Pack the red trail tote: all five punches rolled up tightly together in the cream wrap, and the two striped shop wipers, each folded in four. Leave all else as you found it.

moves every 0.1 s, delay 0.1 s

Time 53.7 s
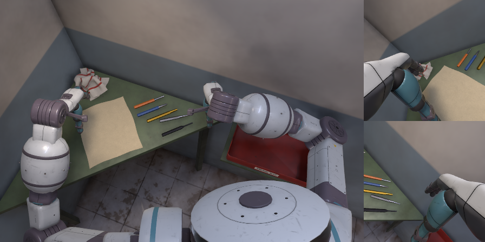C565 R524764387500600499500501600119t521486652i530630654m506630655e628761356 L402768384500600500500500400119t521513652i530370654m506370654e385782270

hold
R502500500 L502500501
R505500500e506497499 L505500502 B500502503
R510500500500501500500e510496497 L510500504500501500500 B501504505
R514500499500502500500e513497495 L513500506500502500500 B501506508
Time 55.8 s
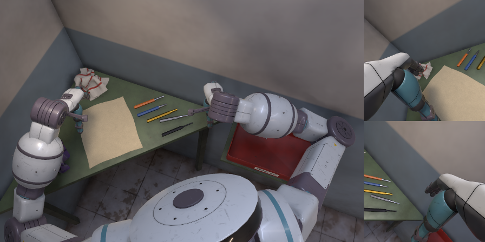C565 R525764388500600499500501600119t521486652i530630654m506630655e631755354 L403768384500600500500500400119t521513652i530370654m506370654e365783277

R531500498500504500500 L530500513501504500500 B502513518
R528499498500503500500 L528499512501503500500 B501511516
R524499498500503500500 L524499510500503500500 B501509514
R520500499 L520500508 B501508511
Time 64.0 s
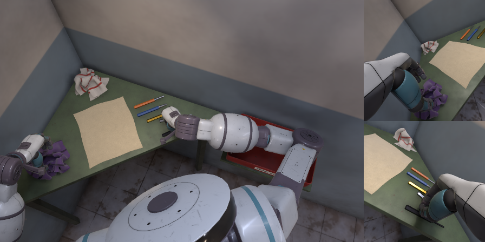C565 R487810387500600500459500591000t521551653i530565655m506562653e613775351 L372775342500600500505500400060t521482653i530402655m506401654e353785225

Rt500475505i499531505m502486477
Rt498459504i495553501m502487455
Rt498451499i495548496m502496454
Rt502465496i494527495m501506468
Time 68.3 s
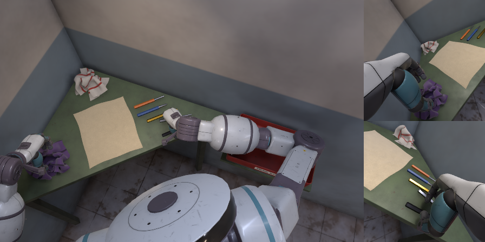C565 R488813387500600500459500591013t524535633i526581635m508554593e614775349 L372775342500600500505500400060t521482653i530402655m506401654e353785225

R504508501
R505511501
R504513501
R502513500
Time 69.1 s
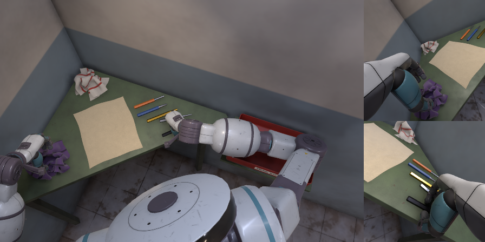C565 R490821388500600500459500591013t524534633i526581635m508554593e616777346 L372775342500600500505500400060t521482653i530402655m506401654e353785225

hold
R500502500
R500503500
R500503499
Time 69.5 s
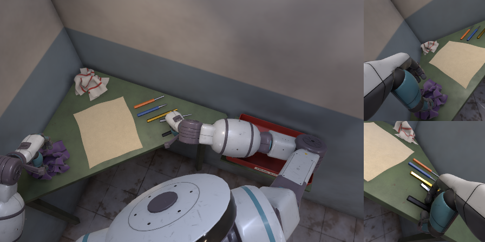C565 R490821388500600500459500591013t524534633i526581635m508554593e616777346 L372775342500600500505500400060t521482653i530402655m506401654e353785225

R500504499
hold
Ri499501501
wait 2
Rt500504500i500498501
R501502499t500505500i500496501
hold
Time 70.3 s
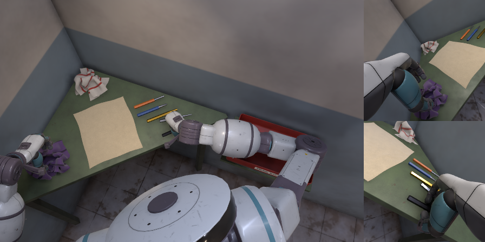C565 R490822388500600500459500591012t524535633i526581635m508554593e616777345 L372775342500600500505500400060t521482653i530402655m506401654e353785225

R500502500i501496501
Rt500501500i501496501
Rt500501500i501496501
Rt500503500i500496500
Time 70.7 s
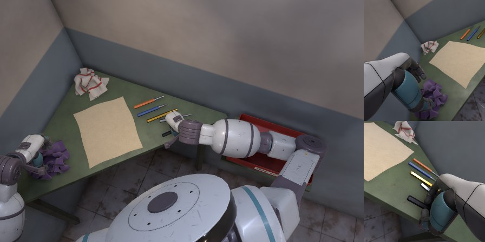C565 R490821388500600500459500591005t524540633i527575635m508554593e616778345 L372775342500600500505500400060t521482653i530402655m506401654e353785225

Rt500504500i500499500
Rt500501500i500501500
Rt500500499i500499500
Rt500501499i500497499m500500496
hold
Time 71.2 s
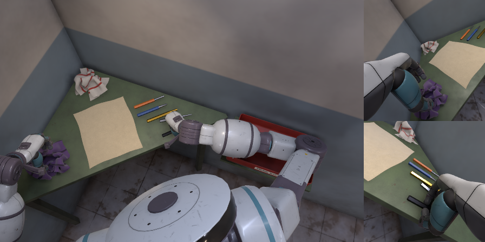C565 R490822388500600500459500591002t524541633i527573635m508554592e616778345 L372775342500600500505500400060t521482653i530402655m506401654e353785225

Rt500503499i500497499m500500496
Rm500500496
R501500499m500500496
R501497499m500500496
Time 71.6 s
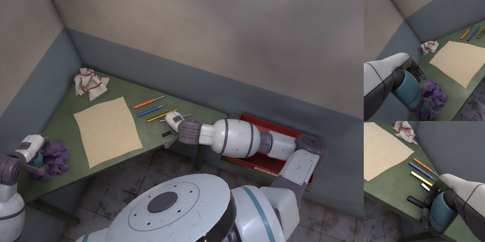C565 R490822388500600500459500591001t524542633i527572634m509555586e616778345 L372775342500600500505500400060t521482653i530402655m506401654e353785225

R500493500m500500497
R500491500e499494505
R500490500t500502499i500497499m500500498
R500490500t500503499m500501498
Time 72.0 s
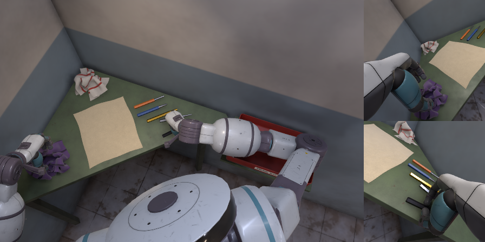C565 R490819387500600500459500591000t524543633i527571634m509555583e616777346 L372775342500600500505500400060t521482653i530402655m506401654e353785225

R499489500m500501497
R499489500i501496499
R500491500m500500498
R500495500t501504499
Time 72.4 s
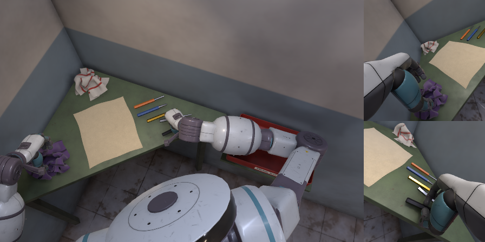C565 R490815387500600500459500591000t524543633i527571635m509556580e616775348 L372775342500600500505500400060t521482653i530402655m506401654e353785225

hold
Ri500496498
hold
R498499500
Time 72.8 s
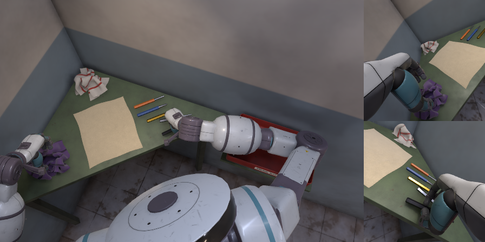C565 R490814387500600500459500591000t524543633i527571635m509556579e616775348 L372775342500600500505500400060t521482653i530402655m506401654e353785225

R493497500
R486494499
R477492497
R471491496
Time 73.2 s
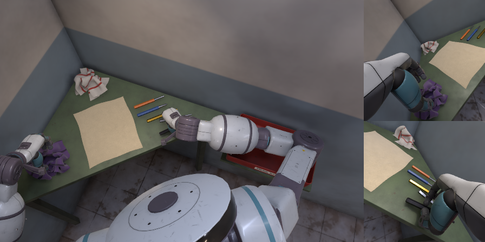C565 R486812387500600500459500591000t524543633i527571635m509556579e613776349 L372775342500600500505500400060t521482653i530402655m506401654e353785225

R468495495500501500500e467511514
R468498494e467511513
R468500494500501501500e467512511
R468500494e467512509
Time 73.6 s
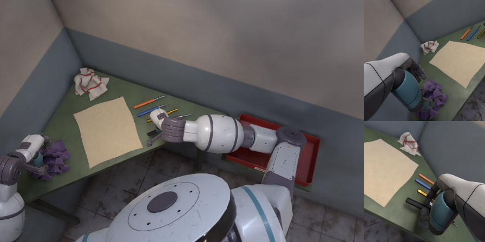C565 R473811385500600500460500592000t525543633i527571635m509556579e600781355 L372775342500600500505500400060t521482653i530402655m506401654e353785225

R468499494500500501500e467510508
R468499494500500501500e467509507
R468500494e467510506
R468500494500501501500e467509505
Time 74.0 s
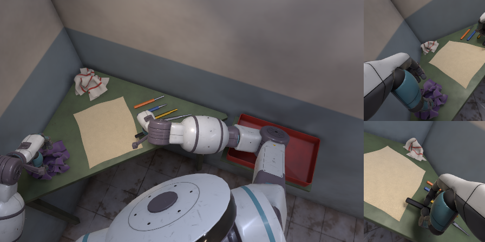C565 R459811382499600499460500592000t525543633i527571635m509556579e586785358 L372775342500600500505500400060t521482653i530402655m506401654e353785225

R468500494500501501500e467508505
R468500494e467506504
R468500494500500501500e467506503
R468499494e468505503
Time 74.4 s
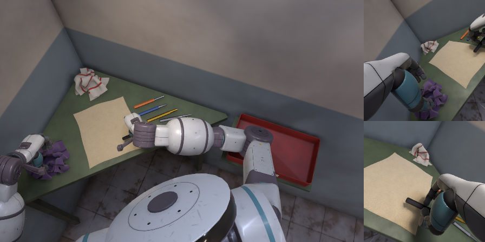C565 R446811380498600499461500592000t525543633i527571635m509556579e572789360 L372775342500600500505500400060t521482653i530402655m506401654e353785225

R468500494499501501500e468505502
R468499494e468503501
R468499494500501501500e468503500
R468501493500500502500e469503500
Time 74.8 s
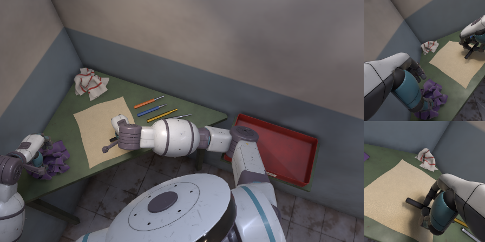C565 R431811377497600498462500593000t525543633i527571635m509556579e555791361 L372775342500600500505500400060t521482653i530402655m506401654e353785225

R468504493e471504499
R471506494e473503497
R478507495e479503496
R485507496e487502497
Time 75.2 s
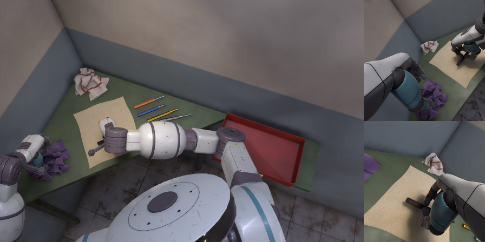C565 R420812374496600498462500592000t525543633i527571635m509556579e546792360 L372775342500600500505500400060t521482653i530402655m506401654e353785225

R493506498
R498505500
R501507500
R501508500
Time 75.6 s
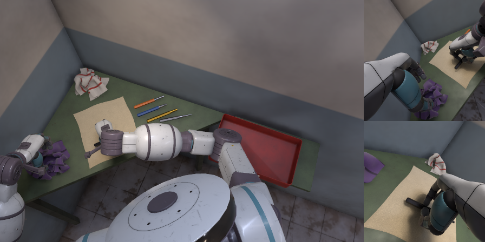C565 R417815374495600498462500592000t525543633i527571635m509556579e542792359 L372775342500600500505500400060t521482653i530402655m506401654e353785225

R501508500
R500508500
R500507500
R500504500
